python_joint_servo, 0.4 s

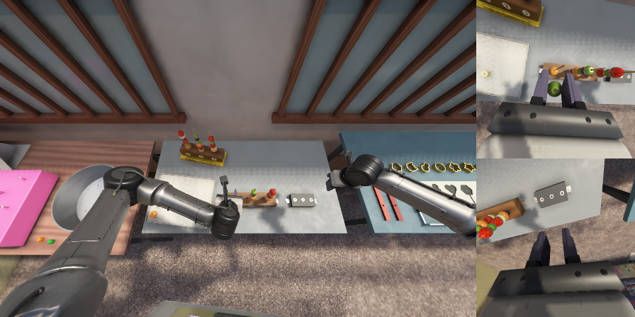R joints 69 66 -94 111 73 -72 48, 436 -355 318, 0 0 -100, 0 -100 0, 24. L joints 54 25 -102 128 11 -101 -76, 361 49 304, 63 1 -78, 2 -100 0, 25. Torso joints 552. Base. Head 6 64. Camera 221 6 940, 43 4 -90, 10 -99 0
right.servo_j([1.206, 1.146, -1.646, 1.935, 1.273, -1.249, 0.843])
right.gripper.move(0.024)
left.servo_j([0.947, 0.440, -1.779, 2.234, 0.184, -1.761, -1.329])
left.gripper.move(0.025)
torso.move(0.552)
base.move(0.000, 0.000, 0.000)
head.move(0.101, 1.122)

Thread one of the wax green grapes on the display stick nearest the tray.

left.servo_j([0.947, 0.397, -1.770, 2.213, 0.196, -1.779, -1.332])
left.gripper.move(0.020)
head.move(0.102, 1.122)
